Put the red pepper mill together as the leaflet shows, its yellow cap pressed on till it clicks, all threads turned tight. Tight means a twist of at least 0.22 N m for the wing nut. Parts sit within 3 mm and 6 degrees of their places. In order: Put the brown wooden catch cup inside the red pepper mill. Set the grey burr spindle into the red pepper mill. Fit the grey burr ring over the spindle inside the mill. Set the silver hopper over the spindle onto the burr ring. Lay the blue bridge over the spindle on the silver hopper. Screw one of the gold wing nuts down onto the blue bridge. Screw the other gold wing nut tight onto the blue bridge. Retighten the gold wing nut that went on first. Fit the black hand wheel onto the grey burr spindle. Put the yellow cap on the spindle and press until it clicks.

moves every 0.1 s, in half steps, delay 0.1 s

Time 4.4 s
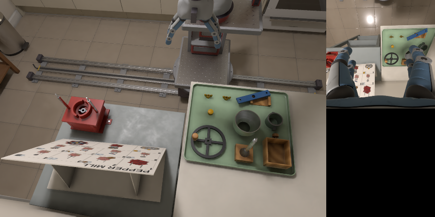C562 R511630376499600501599501484126t518426647i518574647m482574647r482426647e538523456

hold
R510506493t500504500i500496500m500496500r500504500
R522514483t500507500i500493500m500493500r500507500
R542528466t500510500i500490500m500490500r500510500
R563540450t500510500i500490500m500490500r500510500
R576548441t500509500i500490500m500490500r500510500
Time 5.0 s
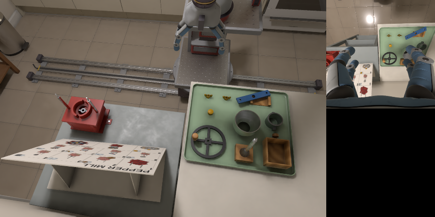C562 R517634371499600501599501484114t518435647i518565647m482565647r482435647e537524452

R579550439t500507500i500489500m500489500r500511500
R579550439t500505500i500496500m500496500r500504500
R581550438t500505500i500496500m500496500r500504500
R579550439t500499500i500495500m500495500r500505500
R581550438t500510501i500476499m500476499r500524499
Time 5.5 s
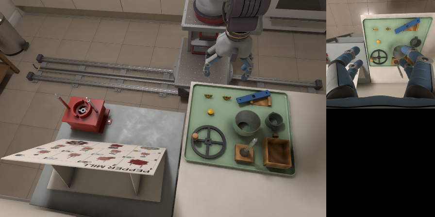C562 R540648353499600501599501484092t518445647i518554647m482554647r482446647e541529429

R579550439t500499500i500499500m500499500r500501500
R579550439t500502499
R579550439t500500499i500509500m500509500r500491500
R579550439t500501499i500505499m500505499r500495499
R579550439499502498500
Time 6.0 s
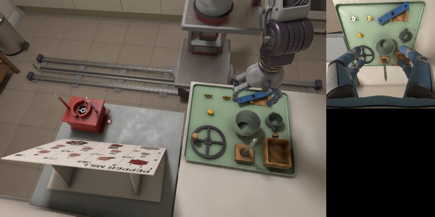C562 R561662337499600501599501484086t518449647i518551647m482551647r482449647e550539409

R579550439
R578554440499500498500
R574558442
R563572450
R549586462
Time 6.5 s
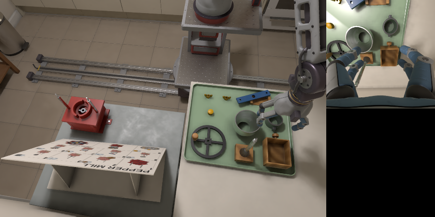C562 R581677322499600501599501483088t518448646i518552646m482552646r482448646e561554392

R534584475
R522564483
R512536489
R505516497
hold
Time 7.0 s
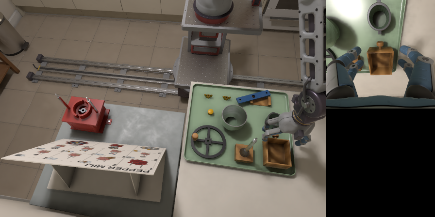C562 R586691318500600501599501483088t518448646i518552646m482552646r482448646e566564384

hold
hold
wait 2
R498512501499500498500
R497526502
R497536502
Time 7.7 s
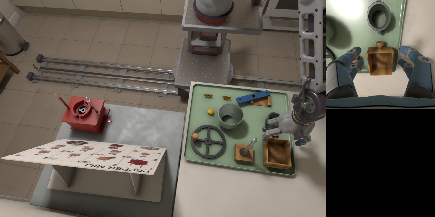C562 R586692318500600500599500483088t518448646i518552646m482552646r482448646e566564384

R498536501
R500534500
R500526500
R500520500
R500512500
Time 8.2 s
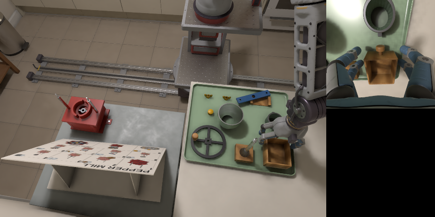C562 R586701318500600500599500483088t518448646i518552646m482552646r482448646e566569380

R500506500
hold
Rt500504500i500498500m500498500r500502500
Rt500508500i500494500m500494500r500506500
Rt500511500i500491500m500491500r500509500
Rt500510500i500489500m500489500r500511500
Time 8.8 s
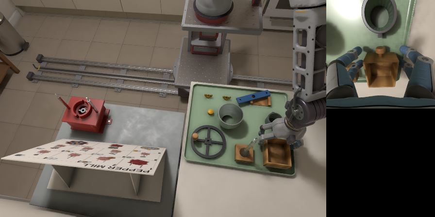C562 R586702318500600500599500483080t518453646i518549646m482549646r482451646e566570380

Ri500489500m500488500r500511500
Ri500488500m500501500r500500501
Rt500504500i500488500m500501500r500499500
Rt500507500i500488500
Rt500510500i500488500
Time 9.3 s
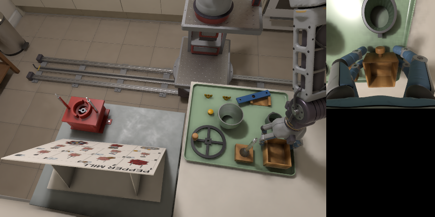C562 R586702318500600500599500483054t518463646i518532646m482547646r482453647e566570380

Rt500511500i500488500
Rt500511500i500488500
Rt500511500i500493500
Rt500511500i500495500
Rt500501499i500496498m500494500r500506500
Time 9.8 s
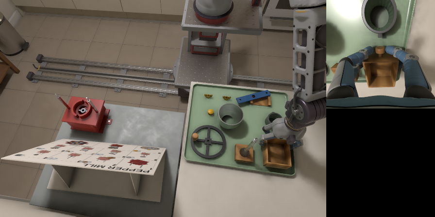C562 R586702318500600500599500483024t518478646i518518647m482547646r482452647e566570380

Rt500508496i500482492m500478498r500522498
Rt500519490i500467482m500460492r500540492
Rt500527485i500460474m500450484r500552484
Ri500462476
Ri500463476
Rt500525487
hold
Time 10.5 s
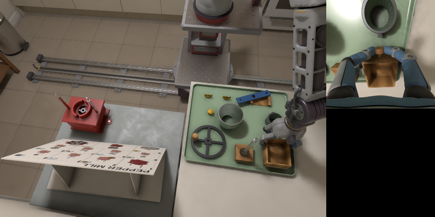C562 R586702318500600500599500483014t519483644i518513645m482543646r482454646e566570380

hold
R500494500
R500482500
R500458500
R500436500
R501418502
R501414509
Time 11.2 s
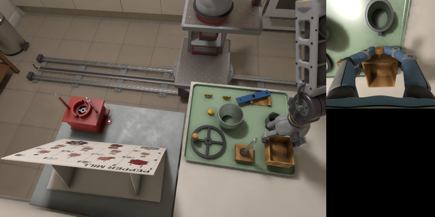C562 R586692318500600500599500483014t519483644i518513645m482543646r482454646e565563385

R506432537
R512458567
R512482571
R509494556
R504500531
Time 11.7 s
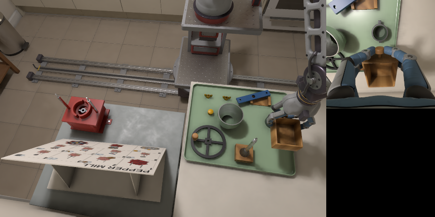C562 R588680330500600500599500483014t519483644i518513645m482543646r482454646e565551396

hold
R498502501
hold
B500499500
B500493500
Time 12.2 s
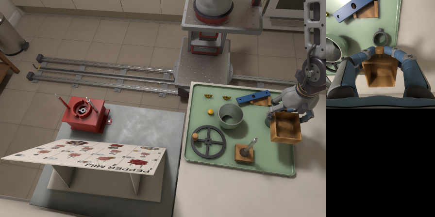C562 R588680333500600500599500483014t519483644i518513645m482543646r482454646e565551397

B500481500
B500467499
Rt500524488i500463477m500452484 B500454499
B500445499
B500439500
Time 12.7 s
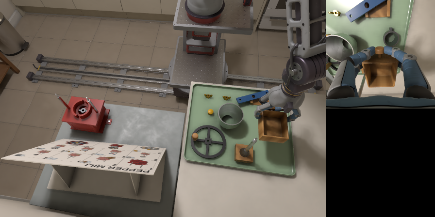C562 R573680336500600500599500483014t519483644i518513645m482543646r482454646e547551400

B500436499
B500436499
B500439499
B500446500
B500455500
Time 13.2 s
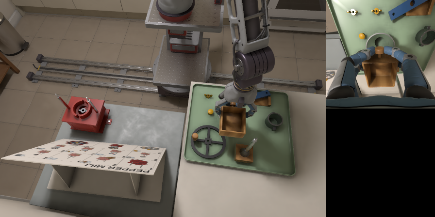C562 R540680341501600500599499483014t519483644i518513645m482543646r482454646e514551406

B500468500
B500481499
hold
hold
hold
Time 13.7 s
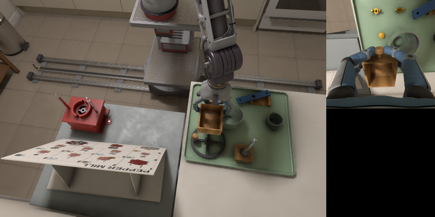C562 R528680343501600500598499483014t519483644i518513645m482543646r482454646e505551407

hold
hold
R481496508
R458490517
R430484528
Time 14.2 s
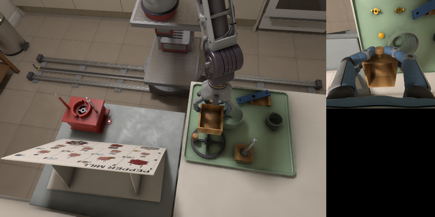C562 R526679344500600500598500483014t519483644i518513645m482543646r482454646e503549408

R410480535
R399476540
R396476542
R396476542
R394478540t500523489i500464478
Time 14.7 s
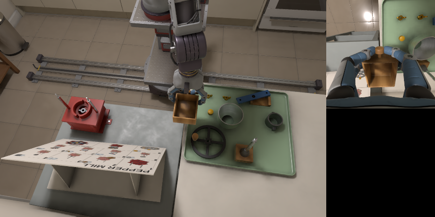C562 R501674354501600500598499483014t519483644i518513645m482543646r482454646e489540418

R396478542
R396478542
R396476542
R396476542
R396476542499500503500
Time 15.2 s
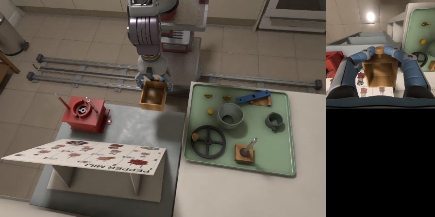C562 R474668364501600500598499483014t519483645i518513645m482543646r482454646e477533429

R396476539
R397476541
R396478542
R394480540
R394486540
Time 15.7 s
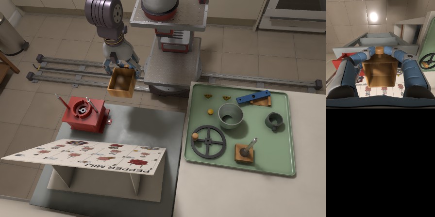C562 R446662376501600500599499483014t519483645i518513645m482543646r482454646e467530438

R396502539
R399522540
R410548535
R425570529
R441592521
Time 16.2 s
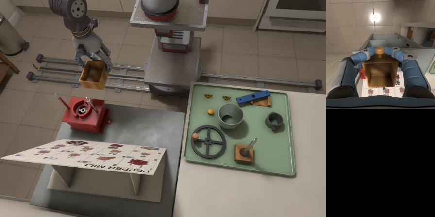C562 R423665385501600500599499483014t519483645i518513645m482543646r482454646e457532438

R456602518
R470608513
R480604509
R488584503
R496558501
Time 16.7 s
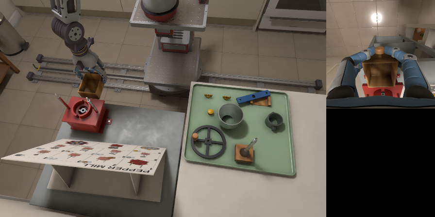C562 R412694389501600500599499483014t519483645i518513645m482543646r482454646e438548422

R500530500
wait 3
Rt500522490i500465479r500551483
hold
hold
R507504486
